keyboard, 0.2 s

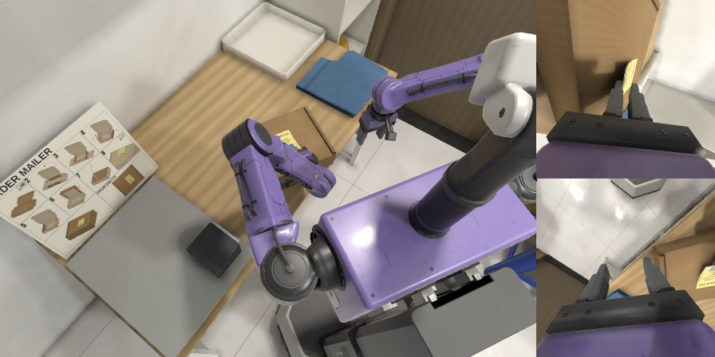R 315 935 629, 0 100 0, -95 0 -32, 60. L 66 1009 625, -36 46 81, -19 -89 42, 14. Base. Camera 1867, -1 89 46, 100 1 0

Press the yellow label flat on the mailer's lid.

L> d2 s4
